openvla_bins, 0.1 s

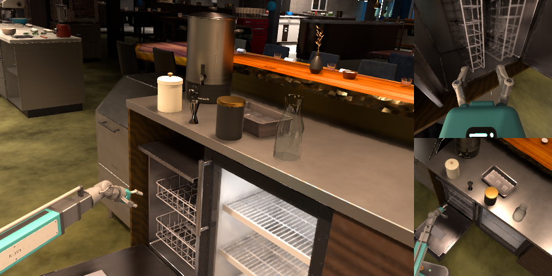R -319 285 1778, 63 33 70, -44 90 -3, 48. Camera 1298, 5 -94 -34

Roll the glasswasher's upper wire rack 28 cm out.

127 137 131 127 127 129 175
